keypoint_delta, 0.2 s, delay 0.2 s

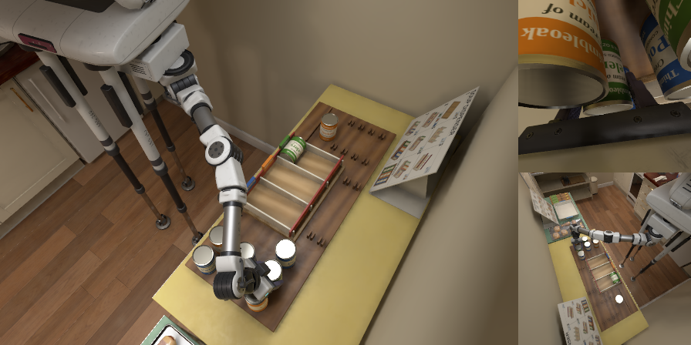R -28 1015 302, 44 82 36, -64 0 77, 65. Base. Camera 1093, -5 83 55, 100 6 0

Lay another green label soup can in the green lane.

R500483500494500508506500492
